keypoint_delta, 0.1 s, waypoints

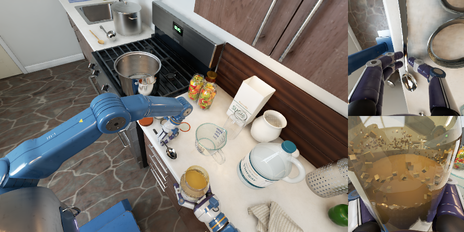R 96 604 181, -56 8 82, 82 0 57, 58, tips 0 -46 143, 12 30 145, -12 29 145. L 8 746 412, -31 92 -24, 84 38 38, 9, tips 0 13 145, 12 -14 147, -12 -14 147. Camera 1681, 6 79 62, 100 -8 0

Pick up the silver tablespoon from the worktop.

R499498500512502508489502492t500533495i500474493m500473491 L499501499493496498507503505t500496501i500502500m500508500
